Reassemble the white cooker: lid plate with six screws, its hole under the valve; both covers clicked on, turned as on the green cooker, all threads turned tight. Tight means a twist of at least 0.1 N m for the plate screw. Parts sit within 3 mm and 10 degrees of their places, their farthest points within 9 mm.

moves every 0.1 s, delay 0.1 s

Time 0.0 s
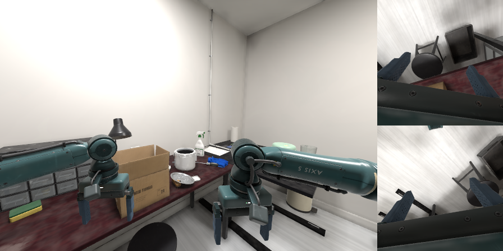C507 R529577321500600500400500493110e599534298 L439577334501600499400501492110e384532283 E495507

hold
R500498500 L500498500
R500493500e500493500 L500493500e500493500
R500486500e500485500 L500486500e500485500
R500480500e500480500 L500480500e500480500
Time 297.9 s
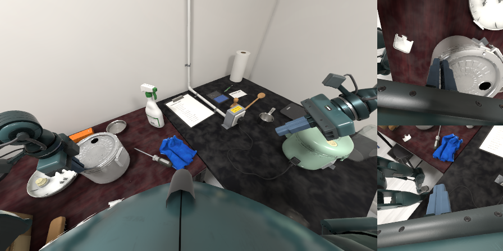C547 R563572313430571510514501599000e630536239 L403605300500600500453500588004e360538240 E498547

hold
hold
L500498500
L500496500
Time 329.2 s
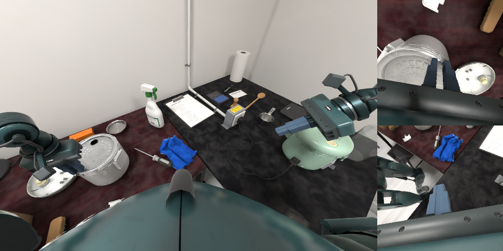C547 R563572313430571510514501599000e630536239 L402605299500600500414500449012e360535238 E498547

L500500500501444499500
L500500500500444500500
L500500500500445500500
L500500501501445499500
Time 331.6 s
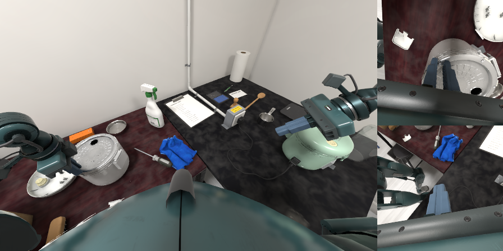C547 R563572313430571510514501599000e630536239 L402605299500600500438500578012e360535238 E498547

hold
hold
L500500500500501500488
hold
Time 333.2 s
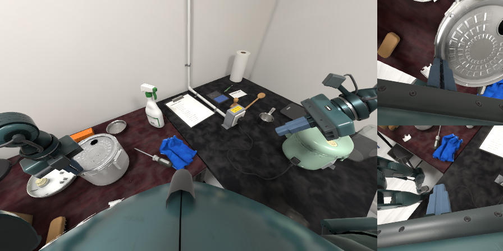C547 R563572313430571510514501599000e630536239 L402605299500600500567500574004e360535238 E498547

L500500500500556500500
L500500500500556500500
L500500500499556500500
L500500500499555501500
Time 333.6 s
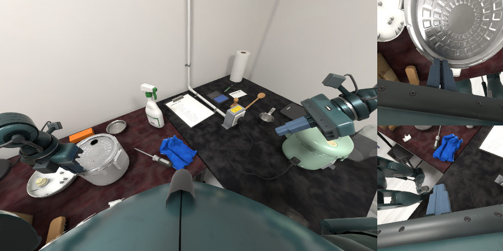C547 R563572313430571510514501599000e630536239 L402605299500600501600500499004e360534238 E498547

L500500500500557501500
L500500500500557500500
L500500500499556500500
L500500500499556500500
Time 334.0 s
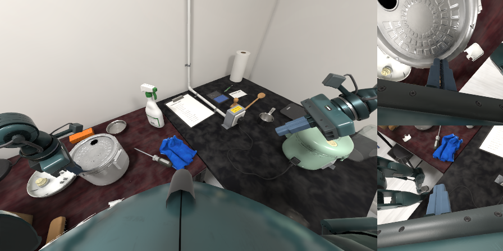C547 R563572313430571510514501599000e630536239 L402605299500600501566500425004e360534238 E498547

L500500500500556500500
L500500500500556500500
L500500500499556501500
L500500500499556501500
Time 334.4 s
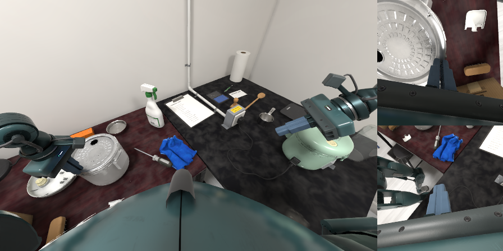C547 R563572313430571510514501599000e630536239 L402605299500600500488501401004e360534238 E498547

L500500500500556500500
L500499500500556500500
L500499500499556501500
L500500500499556501500
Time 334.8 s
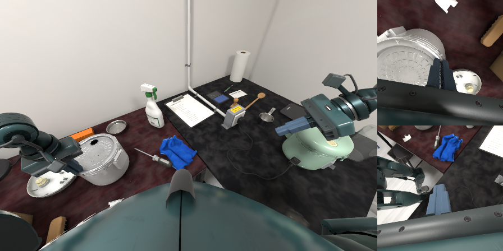C547 R563572313430571510514501599000e630536239 L402605299500600501419501442004e360534238 E498547

L500500500500556500500
L500499500500556500500
L500499500500549501510
L500500500500529501508
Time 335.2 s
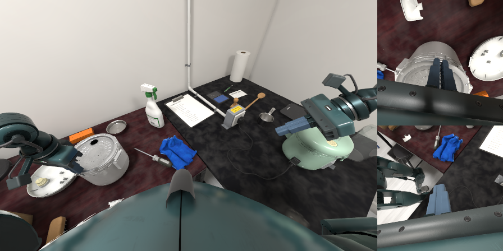C547 R563572313430571510514501599000e630536239 L402605299500600500402500521004e360534238 E498547

L500500499
hold
L500500500500493500500
L500500500500472500500
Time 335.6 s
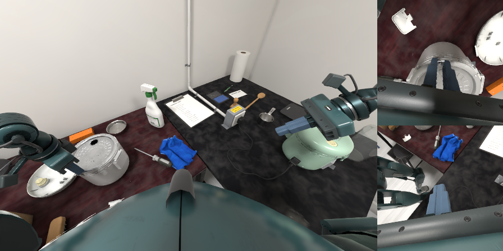C547 R563572313430571510514501599000e630536239 L402605299500600501411500545012e360534238 E498547

L500500500500453499500
L500500500500445499500
L500500500501444500500
L500500500501445500500
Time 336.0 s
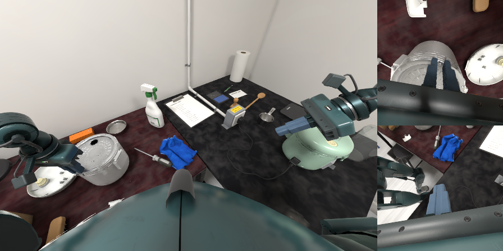C547 R563572313430571510514501599000e630536239 L402605299500600500401500488012e360534238 E498547

L500500500500444499500
L500500500500444499500
L500500500501444500500
L500500500501444500500
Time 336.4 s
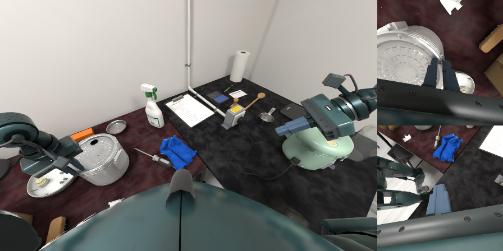C547 R563572313430571510514501599000e630536239 L402605299500600500442500418012e360534238 E498547

L500500500500444500500
L500500500500444499500
L500500501501445500500
L500500500501445500500
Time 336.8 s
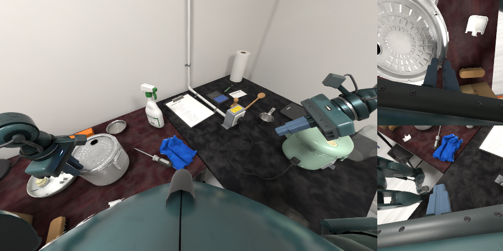C547 R563572313430571510514501599000e630536239 L402605299500600500523500403012e360534238 E498547

L500500500501444500500
L500500500501444500500
L500500500501443499500
L500500500500444499500
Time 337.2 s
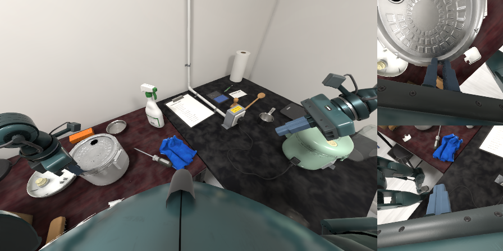C547 R563572313430571510514501599000e630536239 L402605299500600500587500451012e360534238 E498547

L500500500500444500500
L500500500500444500500
L500500500501445500500
L500500500501445500500
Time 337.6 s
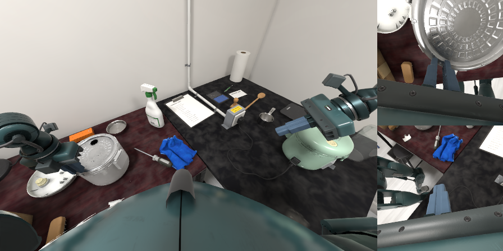C547 R563572313430571510514501599000e630536239 L402605299500600500595500533012e360534238 E498547

L500500500501444499500
L500500500500444499500
L500500500500444500500
L500500500500444500500
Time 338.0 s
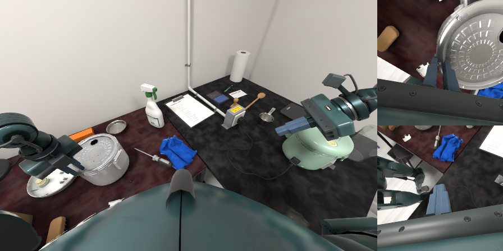C547 R563572313430571510514501599000e630536239 L402605299500600500540499592012e360534238 E498547

L500500500501444500500
L500500500501444500500
L500500500500451499500
L500500500500473499500
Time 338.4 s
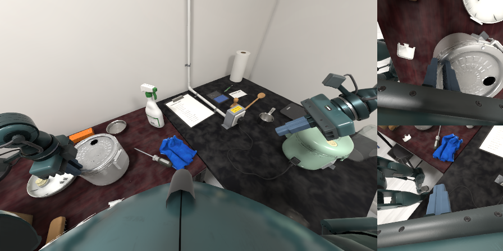C547 R563572313430571510514501599000e630536239 L402605299500600501458499591012e360534238 E498547

L500500500500491500500
hold
hold
L500500500500501500488
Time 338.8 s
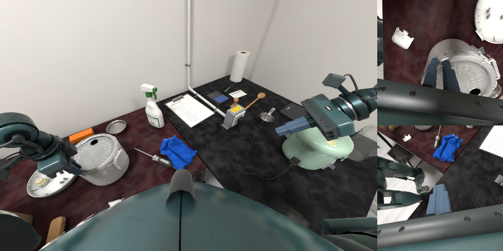C547 R563572313430571510514501599000e630536239 L402605299500600500437500577012e360534238 E498547

hold
L499500500500500500500
hold
L500500499500507500500
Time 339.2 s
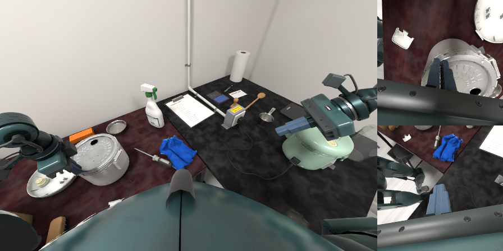C547 R563572313430571510514501599000e630536239 L402605299500600500437500578004e360534238 E498547

L500500499500527500500
L500500500499546500500
L500500500499555501500
L500500500500556501500
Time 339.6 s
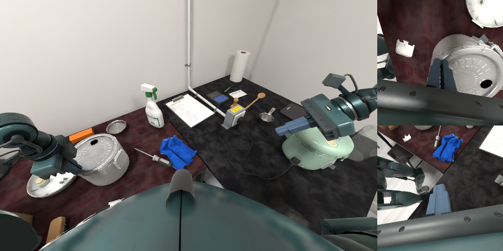C547 R563572313430571510514501599000e630536239 L402605299500600500470500595004e360534238 E498547

L500500499500556500500
L500500499499556500500
L500500499499556501500
L500500499499556501500
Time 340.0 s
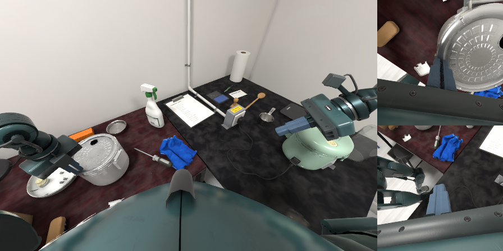C547 R563572313430571510514501599000e630536238 L402605299500600500551499586004e360534238 E498547

L500500499499556500500
L500500499499557500500
L500499499499556500500
L500499499499556500500
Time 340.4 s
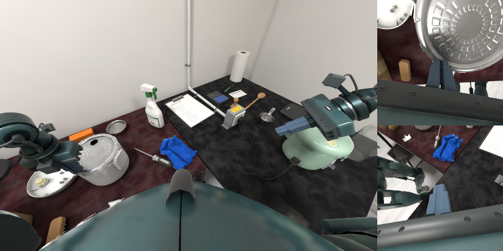C547 R563572313430571510514501599000e630536238 L402605299500600500598500520004e360534238 E498547

L500500499500556500500
L500500499500557501500
L499499499499556501500
L500499500499556500500
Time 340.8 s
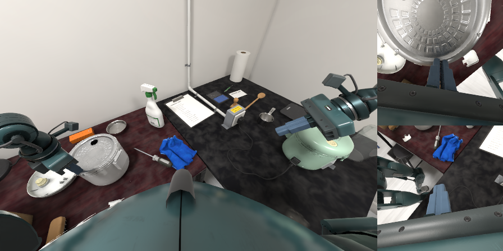C547 R563572313430571510514501599000e630536239 L402605299500600501580501441004e360533238 E498547

L500499500499556500500
L500499500500556501500
L500499500500556501500
L500499500499556501500
